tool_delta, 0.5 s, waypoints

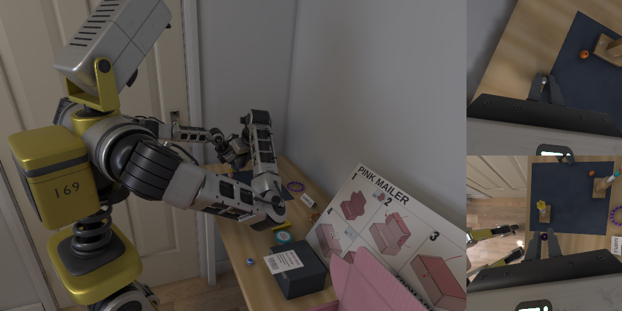R 30 457 876, -22 91 36, 85 0 53, 14. L 13 633 1167, 41 88 23, 49 0 -87, 12. Base. Camera 648, 0 44 90, 100 0 0

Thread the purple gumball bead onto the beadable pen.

R554503532500500500495 L500500500500500500496
